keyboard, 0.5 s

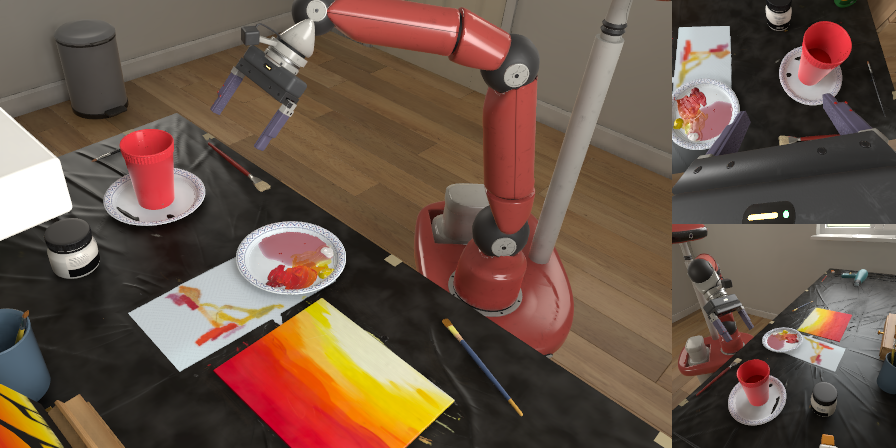R -140 540 933, -55 76 -35, -72 -21 67, 102. Camera 1445, 3 63 78, 100 -4 0

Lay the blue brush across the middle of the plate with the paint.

> d105 f10 s93 i18 q16 l7 x12
